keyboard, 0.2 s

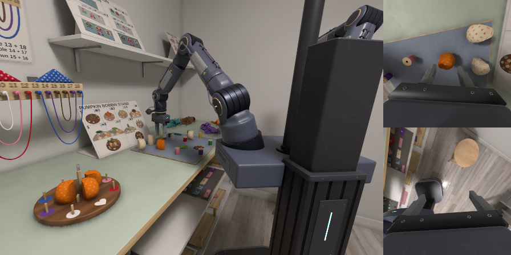R 674 6 1063, 0 100 0, 99 0 11, 110. L -172 280 985, 1 100 0, -76 0 65, 53. Base. Camera 378, 1 23 97, 100 -3 0

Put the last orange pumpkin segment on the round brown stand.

L> f23 z14
